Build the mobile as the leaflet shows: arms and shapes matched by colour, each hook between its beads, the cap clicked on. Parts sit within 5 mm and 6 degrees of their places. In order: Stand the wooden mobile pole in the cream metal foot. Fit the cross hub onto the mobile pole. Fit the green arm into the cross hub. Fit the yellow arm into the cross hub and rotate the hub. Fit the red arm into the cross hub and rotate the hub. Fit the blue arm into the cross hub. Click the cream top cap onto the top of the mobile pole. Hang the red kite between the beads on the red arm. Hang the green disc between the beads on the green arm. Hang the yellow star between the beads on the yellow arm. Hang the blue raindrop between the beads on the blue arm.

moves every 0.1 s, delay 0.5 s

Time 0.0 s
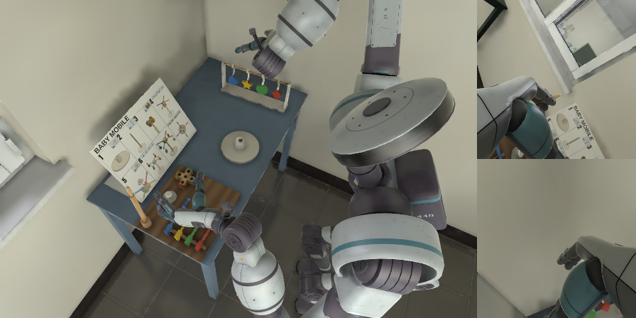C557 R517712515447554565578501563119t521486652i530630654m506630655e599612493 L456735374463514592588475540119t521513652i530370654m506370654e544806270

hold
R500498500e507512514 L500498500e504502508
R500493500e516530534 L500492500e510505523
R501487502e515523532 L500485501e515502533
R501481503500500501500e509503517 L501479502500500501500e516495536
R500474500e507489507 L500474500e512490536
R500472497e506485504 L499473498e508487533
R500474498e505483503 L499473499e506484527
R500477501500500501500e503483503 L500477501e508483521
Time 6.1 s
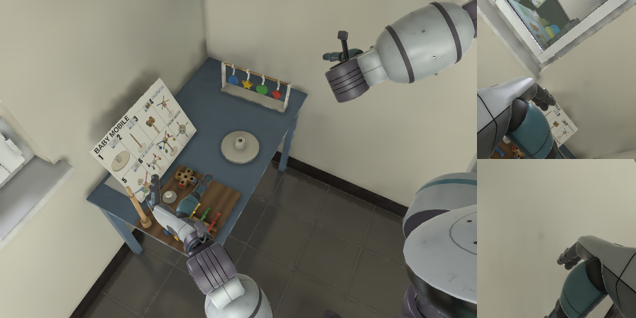C557 R586673449487554583599501515119t521486652i530630654m506630655e660590400 L464696357514514598596474490119t521514652i530370654m506370654e531774249

B498516487
B498513490
B498510492
B499507494
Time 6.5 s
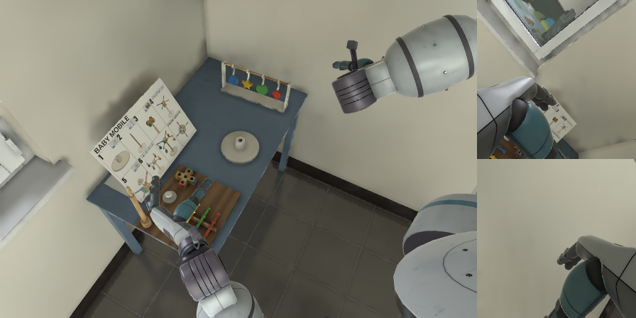C557 R592673440491554584600501510119t521486652i530630654m506630655e663590386 L464696355519514597595474485119t521514652i530370654m506370654e525774244

B500504497
hold
hold
hold
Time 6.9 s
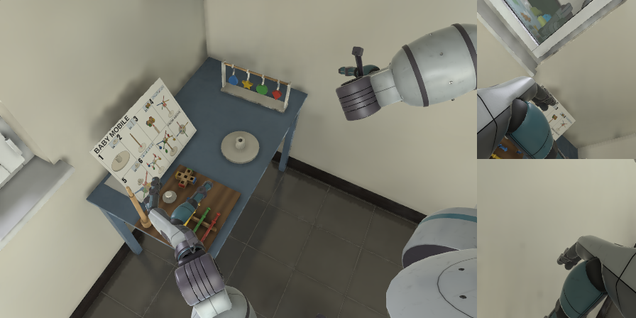C557 R594673435494554584600501506119t521486652i530630654m506630655e664590379 L464696354522514596595474482119t521514652i530370654m506370654e521774241

hold
hold
hold
hold
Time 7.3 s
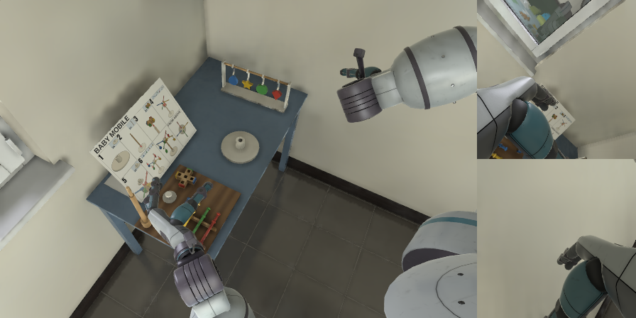C557 R595673434495554584600501506119t521486652i530630654m506630655e664590378 L464696354523514596595474481119t521514652i530370654m506370654e520774240

hold
L496509496498499500500e489501484
L492519490496498500500e477501466
L488529484493498500500e463499447
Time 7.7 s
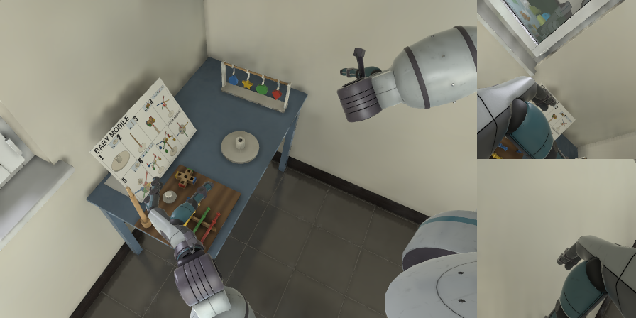C557 R595673434495554584600501506119t521486652i530630654m506630655e664590378 L464696354523514596595474481119t521514652i530370654m506370654e520774240

L485535480492498500500e457494437
L483537477491497501500e474495446
L484539476491497501500e500500463
L486538475490497500500e509502470
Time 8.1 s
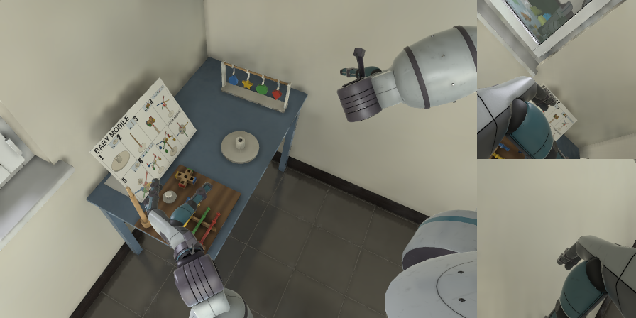C557 R595673434495554584600501506119t521486652i530630654m506630655e664590378 L462700352521517596595474484119t521514652i530370654m506370654e516775233

L486537474490497500500
L485535472490497501500
L485536470490497501500
L486535468490498501500
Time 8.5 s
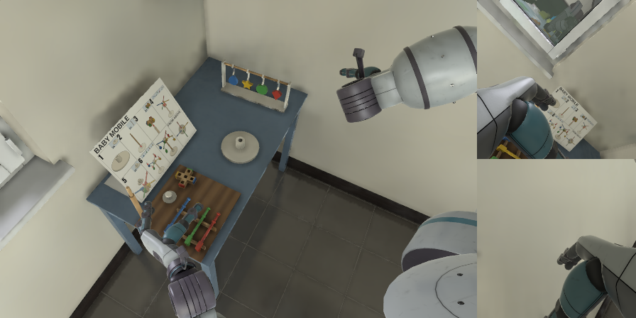C557 R594673434495554584600501506119t521486652i530630654m506630655e664590377 L455716342517529594596473491119t521514652i530370654m506370654e506774212

L487534468489498501500e499493464
L487531467489498501500
L487530466489498502500
L487530464489498502500
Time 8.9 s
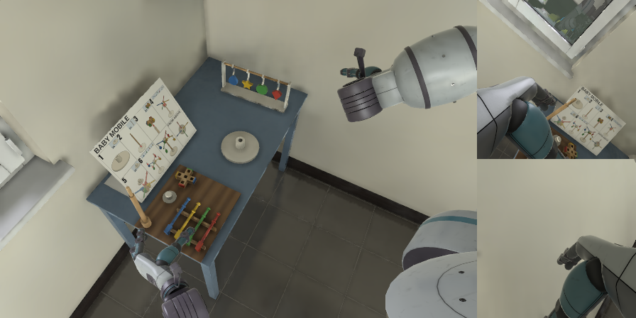C557 R595673434495554584600501506119t521486652i530630654m506630655e664590378 L449732330513542590596473499119t521514652i530370654m506370654e509773198

L488529464489498501500
L489526464489498501500e500488468
L490523466490498502500e499487469
L491518471492499502500
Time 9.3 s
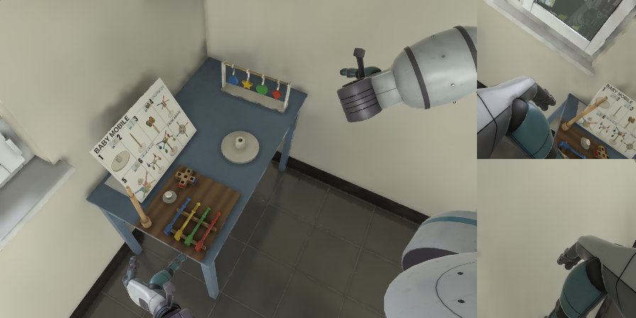C557 R595673434495554584600501506119t521486652i530630654m506630655e664590377 L443747316510555583597475505119t521514652i530370654m506370654e509770183

L494514478493500501500
L497507488
hold
hold
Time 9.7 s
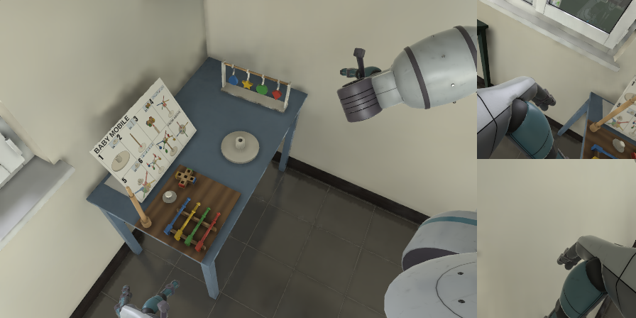C557 R595673434495554584600501506119t521486652i530630654m506630655e664590377 L438758300506567574597479512119t521514652i530370654m506370654e510764169

hold
R500506500498500503500e498495497
R500513500496501505500e497491495
R500516500494501507500e501498497
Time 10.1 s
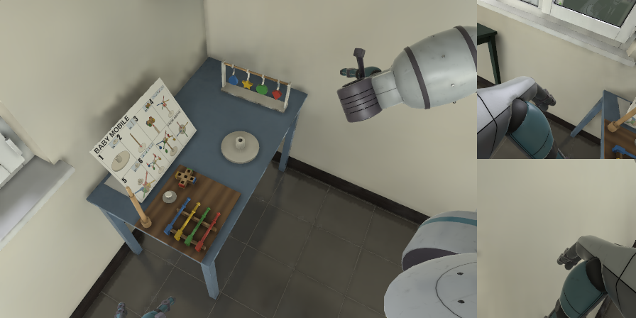C557 R595673434495554584600501506119t521486652i530630654m506630655e664590377 L436762294505572569597481513119t521514652i530370654m506370654e510762164

R499518500493501508500e510510502
R498522500492502510500e518521506
R497531498489502513500e521530508
R494533497488502515500
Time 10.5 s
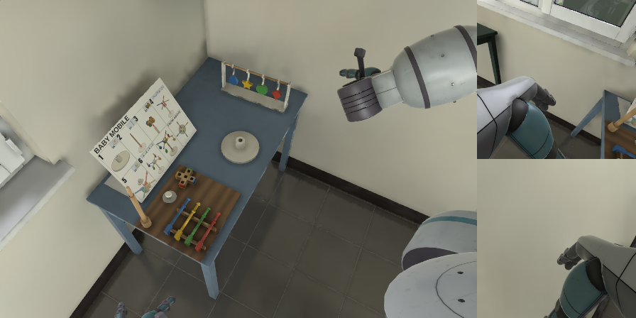C557 R595675434493556583600505505119t521486652i530630654m506630655e663588377 L437762294505572569597481513119t521514652i530370654m506370654e510762164

R492529496489502515500
R489530494489502515500
R487528494489502516500
R485526493489502516500e522547507
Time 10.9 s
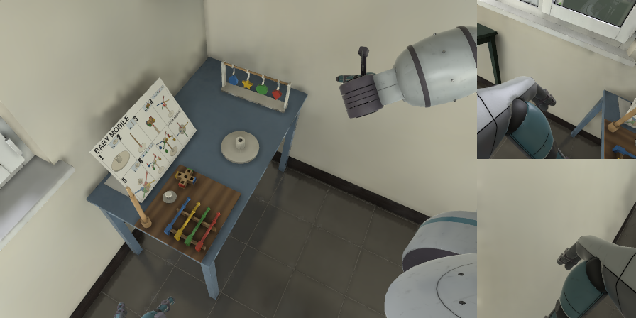C557 R593686433486564576598520501119t521486652i530630654m506630655e669597379 L437763294505572569597480513119t521514652i530370654m506370654e510762164

R484525493489502515500e519550508 L500500500
R482525492489502515500e515543506
R479522491489502516500e512535503
R477520490490503516500
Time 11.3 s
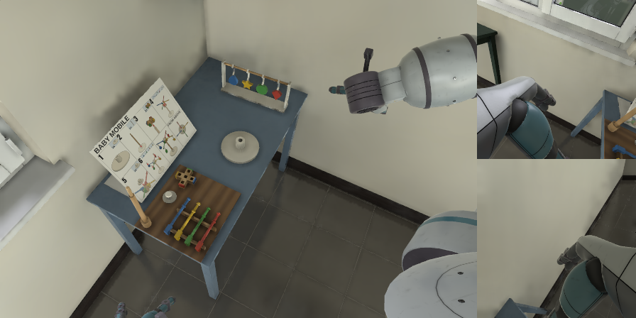C557 R588699431473571565591541493119t521486652i530630654m506630655e678611382 L436762294505572569597480513119t521514652i530370654m506370654e510762164

R476518490490503516500
R476517490489502516500
R475514490489502516500
R473512490490502516500
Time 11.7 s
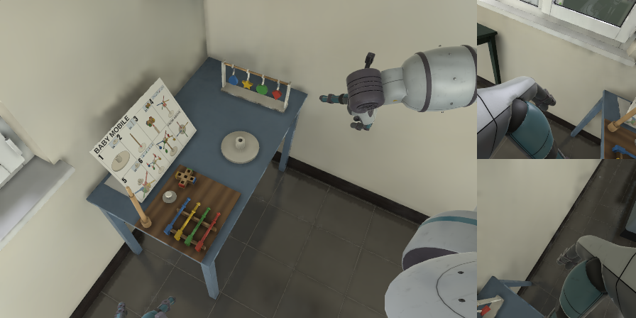C557 R580710427459573555579559481119t521486652i530630654m506630655e684630384 L437762294505572569597481513119t521514652i530370654m506370654e510762164

R472511490490503516500
R471509489490503516500
R471506489490503516500
R470504490490503516500
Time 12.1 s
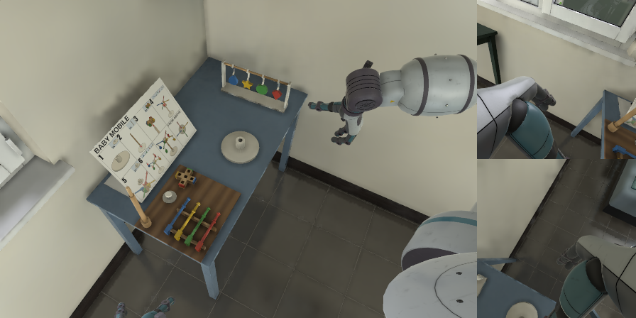C557 R568717422445569546562571468119t521486652i530630654m506630655e687643386 L436762294505572569597481513119t521514652i530370654m506370654e510762164

R470503491489503516500
R469501491489503516500
R469499491490503516500
R469497491490503516500
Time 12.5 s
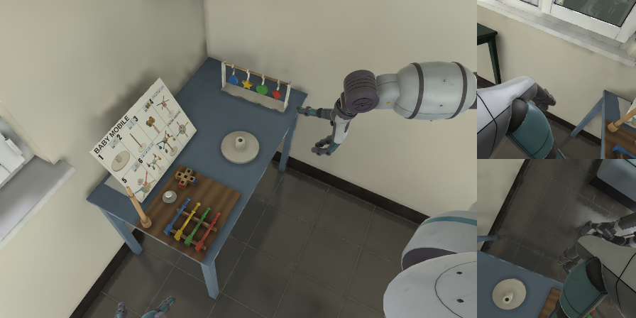C557 R555720417431561540543578454119t521486652i530630654m506630655e687652387 L436762294505572569597481513119t521514652i530370654m506370654e510762164

R469496491489503516500
R469494492489503515500e494535501
R469493492489503515500e490538501
R470491493489504515500e491538499
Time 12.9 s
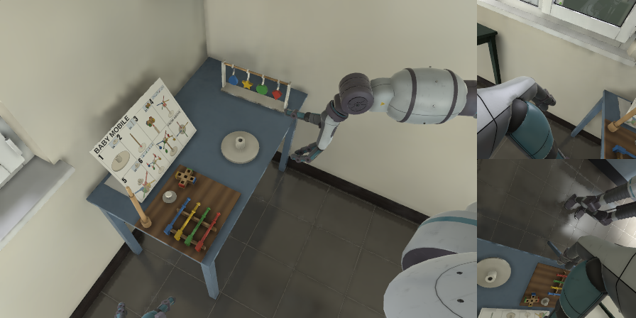C557 R542720413421550535522577440119t521486652i530630654m506630655e685663388 L436762294505572569597481513119t521514652i530370654m506370654e510762164

R470491494489504515500e489538499
R470488494489504515500e487537498
R470488494488504515500e485539497
R471485496489504515500
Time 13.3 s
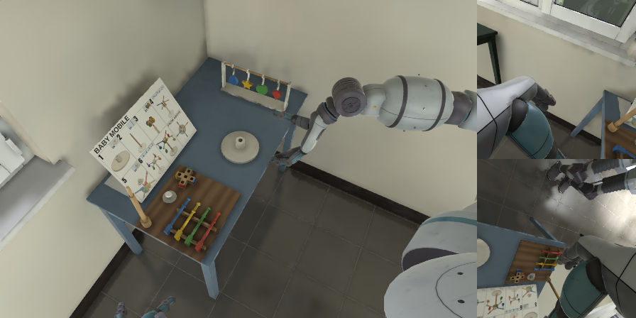C557 R528717409413537532502569428119t521486652i530630654m506630655e682678389 L436762294505572569597481513119t521514652i530370654m506370654e510762164

R472487496488504514500
R472485496488504514500
R472484496488504514500
R473484497487504514500
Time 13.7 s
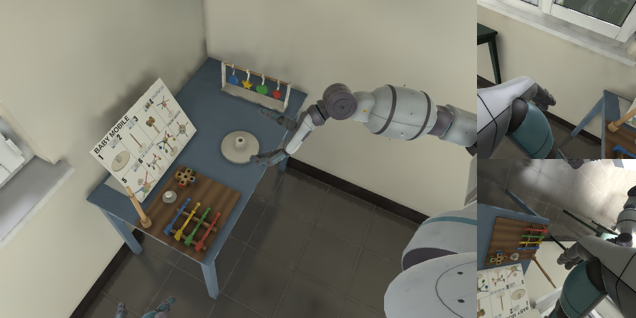C557 R515711406409523533484554417119t521486652i530630654m506630655e676694388 L436762294505572569597481513119t521514652i530370654m506370654e510762164

R474483498487504514500
R474483499487504513500
R474483499486505513500
R474482500486505513500
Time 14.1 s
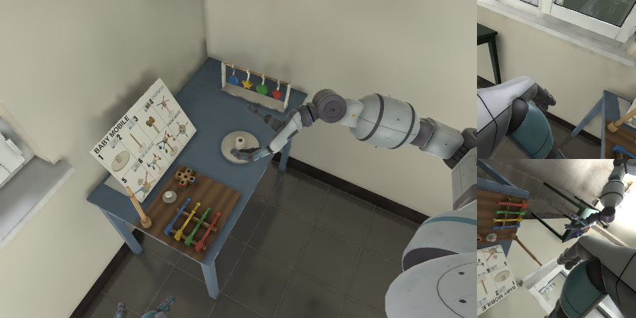C557 R502704405407511536470534411119t521486652i530630654m506630655e667709387 L436762294505572569597481513119t521514652i530370654m506370654e510762164

R475483499486504512500
R475483499486503512500
R475484500486504511500
R475484501485504511500
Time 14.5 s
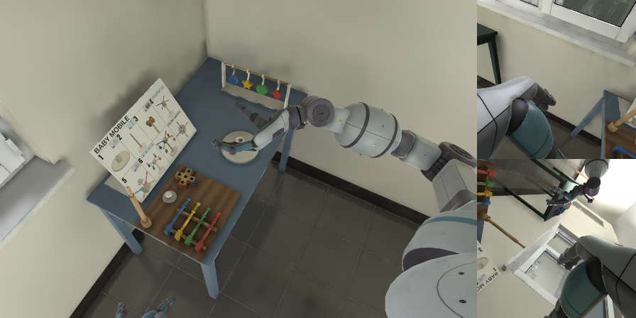C557 R491696405409501541460508409119t521486652i530630654m506630655e656722385 L436762294505572569597481513119t521514652i530370654m506370654e510762164

R475483500485504511500
R474486499484503510500e469517495
R474485499484503510500
R474487499484503509500
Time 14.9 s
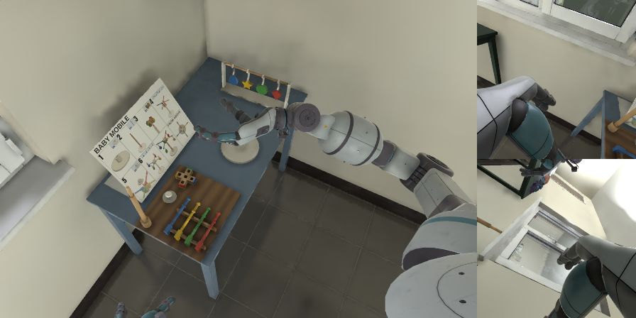C557 R480689405411495546455481412119t521486652i530630654m506630655e643732382 L436762294505572569597481513119t521514652i530370654m506370654e510762164

R473485498484503509500
R473486497484503508500e486465530
R473489496483502507500e484464529
R473490496483502506500e476477519
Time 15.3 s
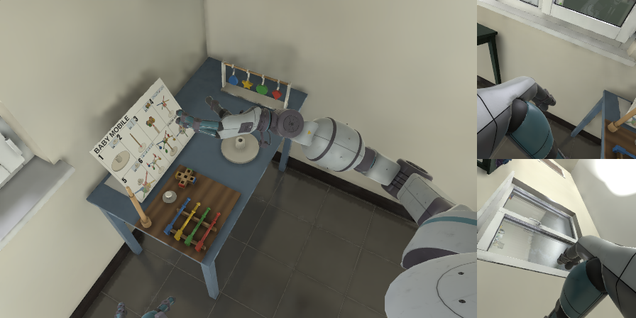C557 R469682405414494551456455422119t521486652i530630654m506630655e630738381 L436763294505572569597481513119t521514652i530370654m506370654e510762164

R470492493483501506500e469490509
R469492491482501505500e465495505
R468491488482501504500e462498501
R467494486482500503500e460500498
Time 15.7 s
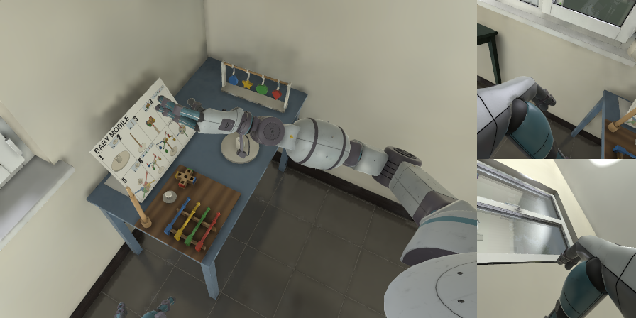C557 R457676404417497556460432438119t521486652i530630654m506630655e623726392 L436762294505572569597481513119t521514652i530370654m506370654e510762164

R466493483482500503500e458501496
R465494480481500502500e457500494
R464495476481499501500e455500492
R464493472482498501500e455498491
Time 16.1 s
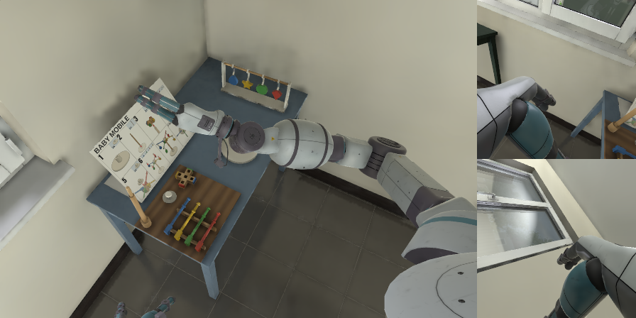C557 R444673401418506556466415459119t521486652i530630654m506630655e608724394 L436762294505572569597481513119t521514652i530370654m506370654e510762164

R465497469483498500500e456498489
R471495472486498499500
R477496476489498499500
R483498481491498499500
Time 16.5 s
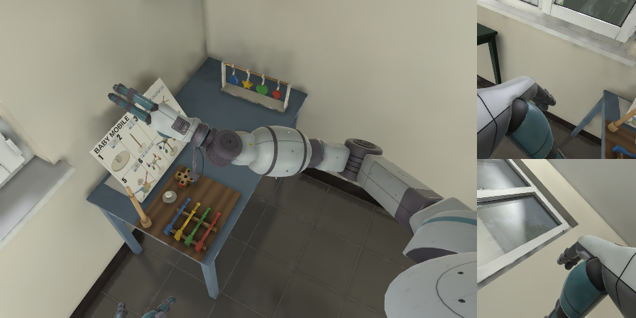C557 R429670392417518552469406484119t521486652i530630654m506630654e590724392 L436762294505572569597481513119t521514652i530370654m506370654e510762164

R487498484493499499500
R493498491496499499500
hold
R500500500
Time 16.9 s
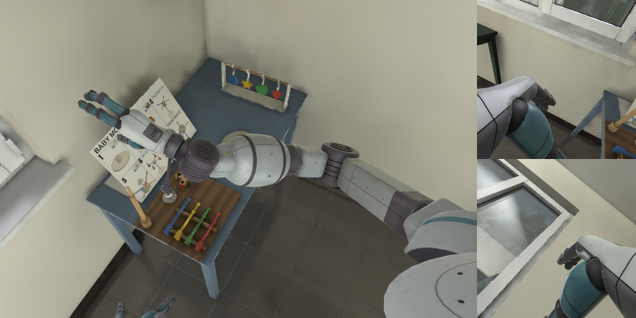C557 R416669380415529544469405503119t521486652i530630654m506630654e573723387 L436762294505572569597481513119t521514652i530370654m506370654e510762164

hold
hold
hold
Ri502500500m501500500
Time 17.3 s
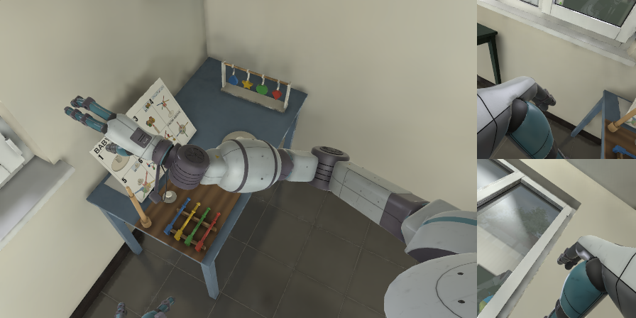C557 R412669376415533541467406509119t521486652i530630654m506630654e568723385 L436762294505572569597481513119t521514652i530370654m506370654e510762164

Ri503500500m502500500
Ri503500500m503500500
hold
hold
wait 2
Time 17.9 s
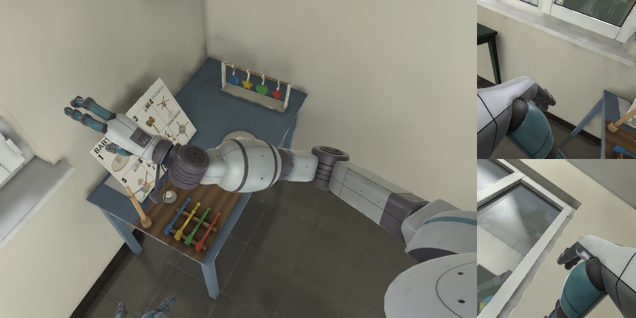C557 R412669376415533541467406509119t521486652i532629654m507630655e568723385 L436762294505572569597481513119t521514652i530370654m506370654e510762164

R500494501498502498500t500501500i500496501m500498500e496489506
R500490501496503494500t500505501i500492501m500495500e492481510
R501499499493504490500t500508501i500490501m500492500e491480509
R501515499490505487500t500510501i501490500m500490500
R501519500489505486500t500510500i501490500m500489500
R500519500488505485500t500510500i500490500m500489500
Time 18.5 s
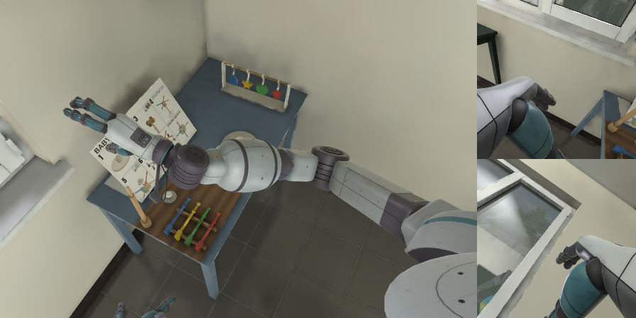C557 R412668376416535541467406511119t521487652i533628654m509630654e568722386 L436762294505572569597480513119t521514652i530370654m506370654e510762164

R500520500488504485500t500511500i500489500m500489500e488487501
R500521501487504486500t500511500i500489500m500489500e488488500
R501523502487505486500t500511500i500489500m500489500
R501528502487506487500t500511500i500490500m500489500
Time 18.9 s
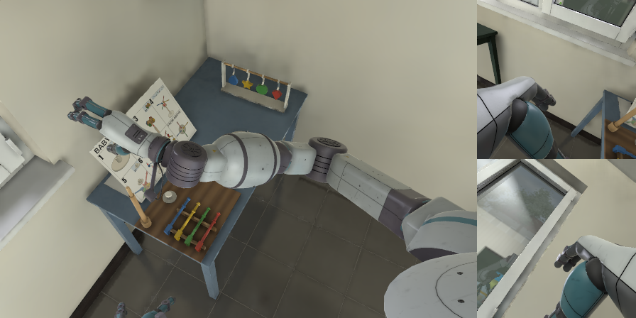C557 R413672376426553541453415525098t522498653i534615655m509619654e564716388 L436762294505572569597481513119t521514652i530370654m506370654e510762164

R501536501486507489500t500511500i500490500m500489500
R501544502486508490500t500510500i500494500m500489500e493512489
R502549502487509491500t500509500i500494500m500495500e495514488
R502550502487509492500t500502500i500496500m500495500e496515487
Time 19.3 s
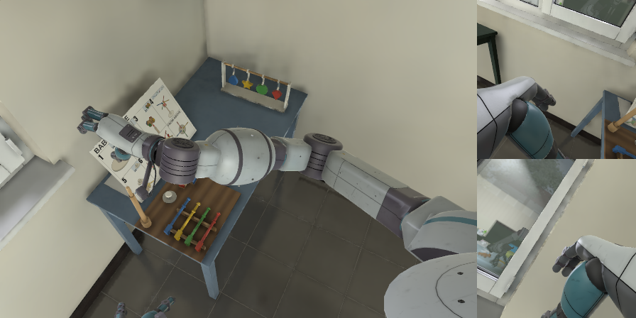C557 R414683376441574533439433543071t522511653i534601655m509605654e559712388 L436762294505572569597481513119t521514652i530370654m506370654e510762164

R502547502487507491500t500502500m500496500
R501541502486505489500t500499500m501500500
R501537503485504489500t500506499i500496499m500498499
R501535503485503489500t500501500i500500499m500499500
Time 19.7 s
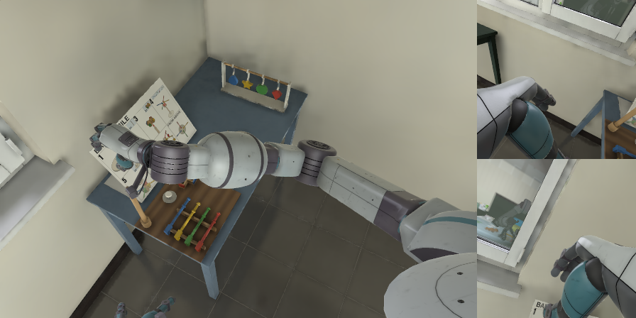C557 R415701377456587522437453561048t522523653i534591655m509592654e556716383 L436762294505572569597481513119t521514652i530370654m506370654e510762164

R501535503486503490500t500501500i500500499m500499500e494503493
R501535503488502492500t500506500i500498500m500497500e496504494
R501530502491502494500t501513497i499494499m500494498e499506495
R501522501495501497500t499500500i500501501m500500501
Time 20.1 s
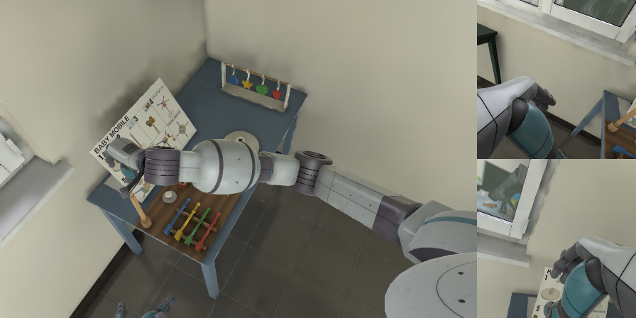C557 R416720377471596506437476574043t522525653i534588655m509590654e553721378 L436762294505572569597481513119t521514652i530370654m506370654e510762164

R500510501t499495501m500502501
R500503500500500500500
hold
R500500500m500501500
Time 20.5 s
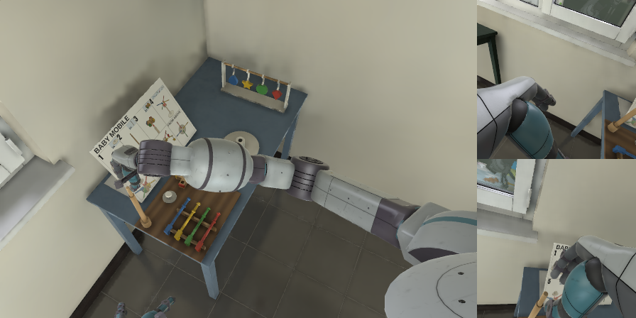C557 R417735377483598489438498578033t522532652i533585654m509586654e552723375 L436762294505572569597480513119t521514652i530370654m506370654e510762164

R500502501
R499510501
R498520500
R496528500
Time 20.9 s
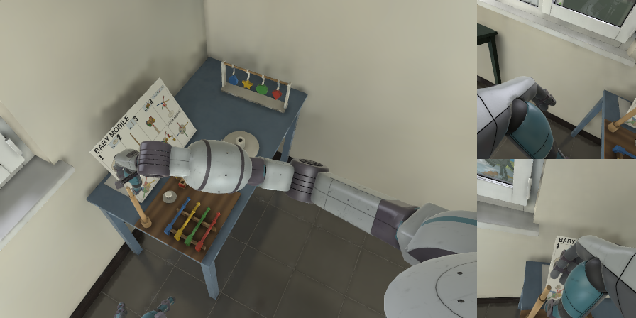C557 R417737377484598487438500579039t521528653i534588655m509588655e552724375 L436762294505572569597481513119t521514652i530370654m506370654e510762164

R496531500
R496530499
R496528498
R497521497e502505496
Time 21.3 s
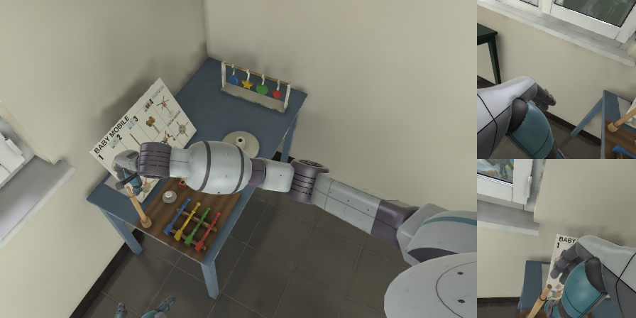C557 R417742378484598487438500579040t521527653i534588655m509588655e552726374 L436762294505572569597481513119t521514652i530370654m506370654e510762164

R497515498
R499508499
hold
hold
